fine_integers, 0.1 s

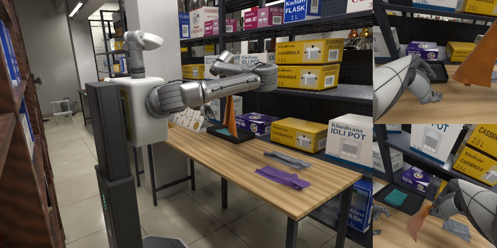R 645 21 367, 0 23 -97, 100 -5 -1, 0, tips 17 41 135, 19 53 135, 7 48 68, -11 47 60. L 596 175 183, 12 -63 -77, -98 -18 -1, 28, tips 14 -20 134, 17 -81 136, 7 -47 80, -11 -43 71. Base. Camera -340 -1016 597, 51 82 -28, 84 -54 -6
64487,2073,36695,-21472,-20454,-2397,0,1682,4068,13515,1904,5319,13506,713,4832,6751,-1072,4687,6036,59630,17453,18275,20032,-16765,7304,2784,1357,-2028,13435,1656,-8115,13558,710,-4750,8038,-1065,-4329,7149,0,0,0

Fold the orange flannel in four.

65594,2453,36797,-23139,-19004,-2539,0,1975,6821,12416,2254,2887,12313,713,4834,6743,-1070,4694,6036,59205,17336,18491,21222,-15358,7940,2778,1396,-2083,13437,1663,-8043,13557,708,-4747,8043,-1067,-4328,7158,14,0,0
